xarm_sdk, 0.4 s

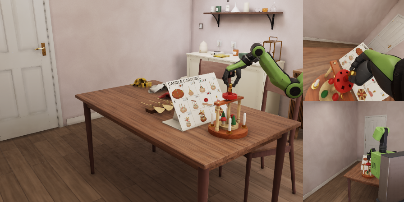R 638 -232 277, 10 -3 -99, 97 -21 10, 15, tips 15 31 124, 23 60 126, 6 62 125, -10 43 56. Base. Camera 947 1341 672, 8 -95 -30, -100 -7 -2
arm.set_servo_cartesian([638.3, -232.0, 277.0, 174.3, 0.6, 77.7])
arm.set_gripper_position(132)
arm.move_thumb(15.0, 31.1, 124.0)
arm.move_index(23.5, 60.4, 125.5)
arm.move_middle(5.5, 61.5, 125.0)
arm.move_ring(-9.8, 43.2, 56.2)
base.move(0.0, 0.0, 0.0)

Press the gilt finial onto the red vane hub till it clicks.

arm.set_servo_cartesian([638.5, -231.3, 266.4, 174.3, 0.5, 77.8])
arm.set_gripper_position(1)
arm.move_thumb(17.5, 56.8, 113.9)
arm.move_index(21.5, 46.5, 120.0)
arm.move_middle(5.5, 49.6, 119.5)
arm.move_ring(-9.8, 43.3, 56.1)
